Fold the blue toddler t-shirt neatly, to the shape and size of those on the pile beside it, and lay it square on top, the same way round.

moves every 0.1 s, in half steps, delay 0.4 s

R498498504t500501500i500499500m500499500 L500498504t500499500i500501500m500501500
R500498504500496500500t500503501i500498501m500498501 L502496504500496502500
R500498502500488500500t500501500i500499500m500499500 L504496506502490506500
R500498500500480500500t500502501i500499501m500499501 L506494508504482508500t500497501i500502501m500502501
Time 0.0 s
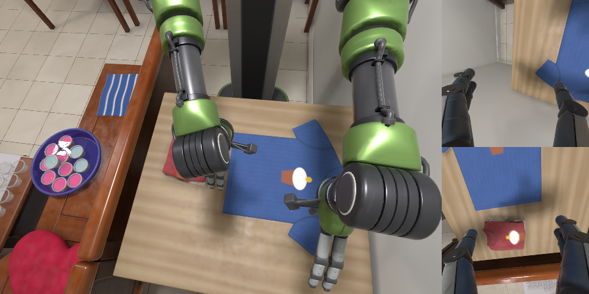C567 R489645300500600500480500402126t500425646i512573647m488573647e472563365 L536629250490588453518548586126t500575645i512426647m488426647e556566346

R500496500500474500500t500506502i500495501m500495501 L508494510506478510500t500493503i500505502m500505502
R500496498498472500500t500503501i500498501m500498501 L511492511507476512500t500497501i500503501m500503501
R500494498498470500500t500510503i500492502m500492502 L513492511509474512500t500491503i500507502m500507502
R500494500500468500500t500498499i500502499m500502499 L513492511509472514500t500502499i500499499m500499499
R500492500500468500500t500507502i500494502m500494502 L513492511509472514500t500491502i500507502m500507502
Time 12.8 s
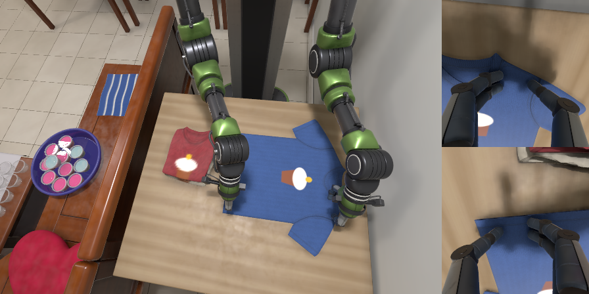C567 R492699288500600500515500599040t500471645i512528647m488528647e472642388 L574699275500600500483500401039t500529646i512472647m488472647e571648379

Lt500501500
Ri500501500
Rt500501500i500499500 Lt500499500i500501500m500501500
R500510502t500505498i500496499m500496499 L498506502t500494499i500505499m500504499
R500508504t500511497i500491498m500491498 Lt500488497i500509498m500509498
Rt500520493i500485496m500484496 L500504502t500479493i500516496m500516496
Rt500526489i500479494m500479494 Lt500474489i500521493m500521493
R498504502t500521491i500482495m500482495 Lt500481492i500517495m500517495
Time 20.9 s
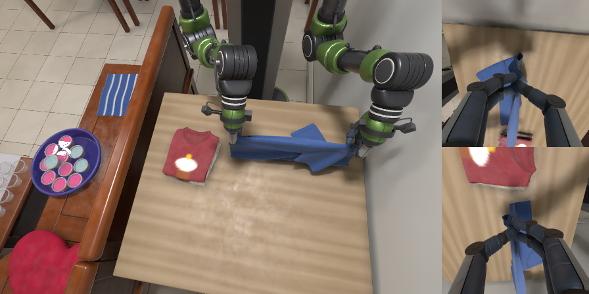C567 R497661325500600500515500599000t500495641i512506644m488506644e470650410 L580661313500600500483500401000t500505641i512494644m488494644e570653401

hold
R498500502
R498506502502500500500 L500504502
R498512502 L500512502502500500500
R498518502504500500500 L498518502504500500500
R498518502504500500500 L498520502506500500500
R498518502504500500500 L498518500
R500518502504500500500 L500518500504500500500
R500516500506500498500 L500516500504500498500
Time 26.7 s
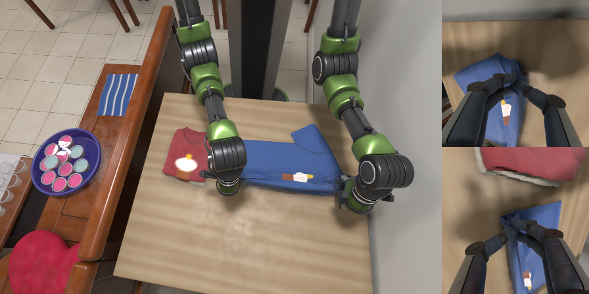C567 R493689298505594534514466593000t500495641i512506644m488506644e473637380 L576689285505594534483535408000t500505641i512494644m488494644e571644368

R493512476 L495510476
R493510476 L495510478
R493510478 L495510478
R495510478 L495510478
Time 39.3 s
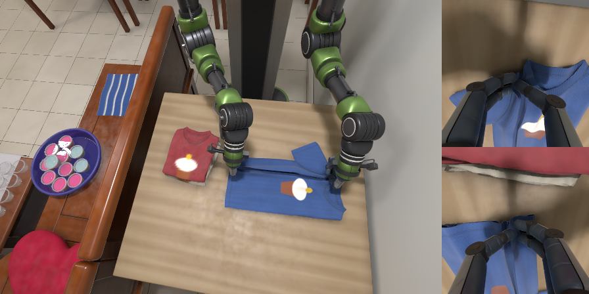C567 R496699313499600500514500599000t500495641i512506644m488506644e468651411 L576699301500600501485500401000t500506642i512493644m488492644e569653403

R495474472 L497474474
R493472472 L497472470
R493472470 L497470470
R493470470 L496470468
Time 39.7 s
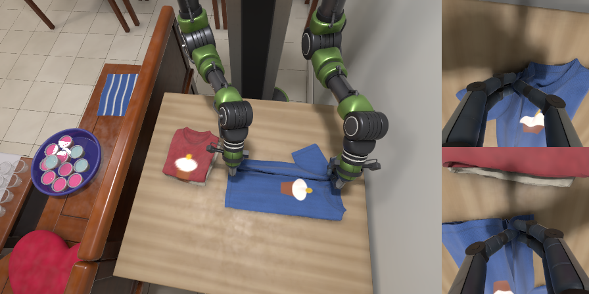C567 R495695311499600500514500599000t500495641i512506644m488506644e469650408 L576695299500600500485500401000t500506641i512493644m488493644e570653401

R492470468 L496468468498502500500
R492468468 L496468468
R492466466 L494466466
R492466466 L494466466
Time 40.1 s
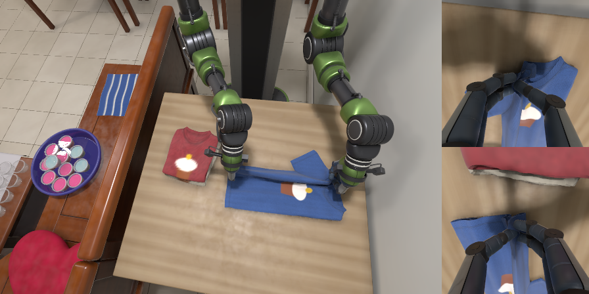C567 R494691305499600500514500599000t500495641i512506644m488506644e470649404 L576690293500600500485500401000t500506641i512493644m488493644e570652395

R492466466 L494466466
R494466464 L494466464
R494466464 L494466464
R494466464 L494466464
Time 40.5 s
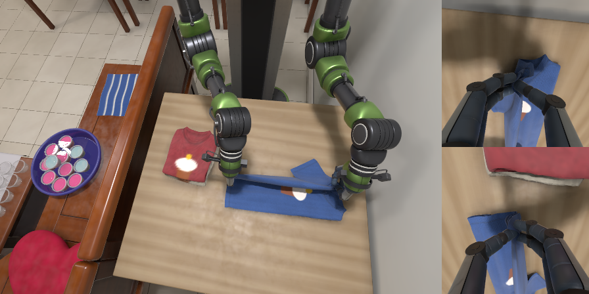C567 R494686300499600500514500599000t500495641i512506644m488506644e471647398 L575686288500600500484500401000t500506641i512493644m488493644e571651389

R492466466 L494466466
R492466466 L494466466
R492466466 L494466466
R494468466 L494466466500502500500
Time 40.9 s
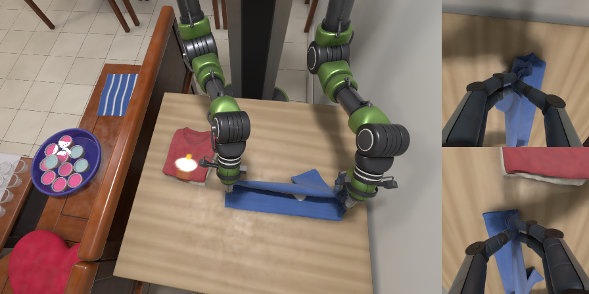C567 R493681294499600500514500599000t500495641i512506644m488506644e472644392 L575681282500600500484500401000t500506641i512493644m488493644e571649382

R494466466 L494466466
R494470468 L494468468
R493468470 L495468470
R493470472 L495468470
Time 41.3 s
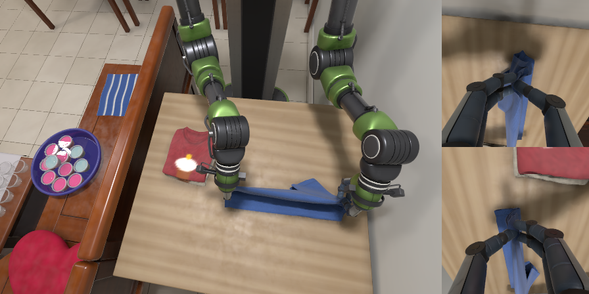C567 R492676288499600500514500599000t500495641i512506644m488506644e473641386 L574676276500600500484500401000t500506641i512493644m488493644e571647375

R493470472 L495470472
R495472474 L495472472
R495474474 L495474476
R495476476 L495476476
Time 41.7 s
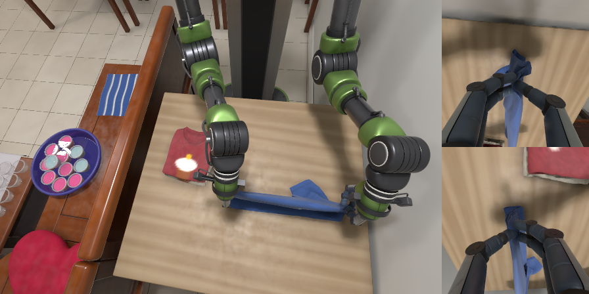C567 R491671283499600500514500599000t500495641i512506644m488506644e473638380 L573671271500600500483500401000t500506641i512493644m488493644e571644369

R495476478 L495476478
R495480480 L495476480
R495480482 L495480482
R497486488
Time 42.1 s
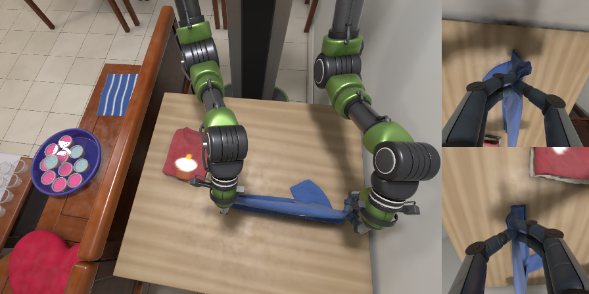C567 R491667278499600500514500599000t500495641i512506644m488506644e474634376 L572667266500600500483500401000t500506641i512493644m488493644e571642363

L498490494
hold
hold
hold
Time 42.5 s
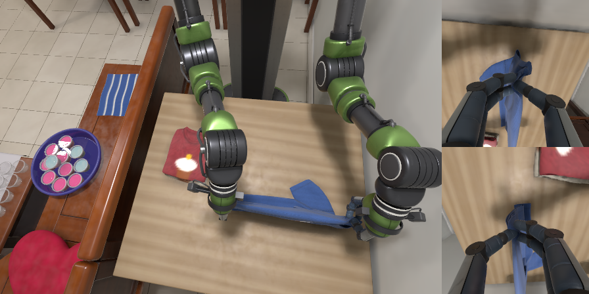C567 R490663274499600500514500599000t500495641i512506644m488506644e474632372 L572663262500600500483500401000t500506641i512493644m488493644e571640360

hold
hold
hold
hold
